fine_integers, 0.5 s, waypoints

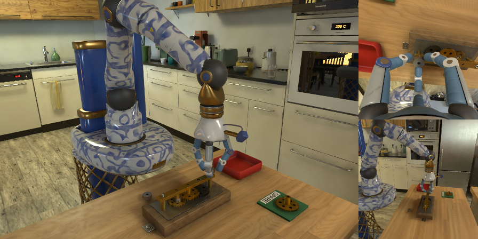R 502 11 940, 0 0 -100, -41 -91 0, 30, tips 0 -23 146, 20 11 147, -20 12 147. Base. Camera 932 -462 1288, -72 62 -31, 65 76 -2
50244,1139,93984,-30692,6605,2,2993,0,-2308,14622,1968,1131,14662,-1994,1171,14661,0,0,0

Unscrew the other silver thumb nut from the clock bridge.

50240,1103,93962,-30765,6294,2,2012,0,-1908,14622,1522,806,14664,-1594,871,14661,1,9,1
